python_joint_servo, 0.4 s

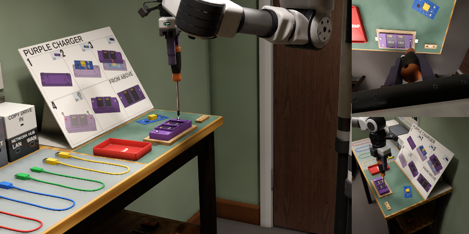R joints -55 100 72 127 70 97 -73, 595 -68 205, -1 -1 -100, -4 -100 1, 33. Torso joints 614. Camera 292 1515 518, 18 -94 -29, -98 -18 -5
arm.servo_j([-0.955, 1.748, 1.261, 2.208, 1.230, 1.700, -1.269])
arm.gripper.move(0.033)
torso.move(0.614)

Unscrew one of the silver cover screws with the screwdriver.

arm.servo_j([-0.938, 1.746, 1.262, 2.211, 1.235, 1.707, -0.303])
arm.gripper.move(0.024)
torso.move(0.615)
